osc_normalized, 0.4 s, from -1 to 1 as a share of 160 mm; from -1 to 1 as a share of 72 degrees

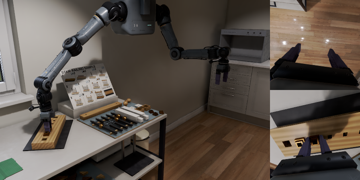R 24 -724 59, 0 1 -100, -82 58 0, 31. L 550 331 275, 0 0 -100, 0 100 0, 94. Camera 1301 -1176 698, -71 64 -30, 67 74 0

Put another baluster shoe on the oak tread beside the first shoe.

[0.000, 0.000, 0.000, 0.000, 0.000, 0.000, 0.01, 0.000, 0.000, 0.000, 0.000, 0.000, 0.000, -1.00]
